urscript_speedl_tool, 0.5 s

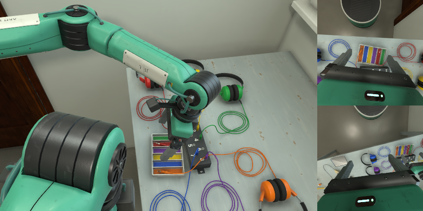R -76 427 119, 0 100 0, -8 0 100, 110. L 17 621 392, -37 93 -1, -3 0 100, 110. Camera 764, 0 77 63, 100 0 0

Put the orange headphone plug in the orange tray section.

halt
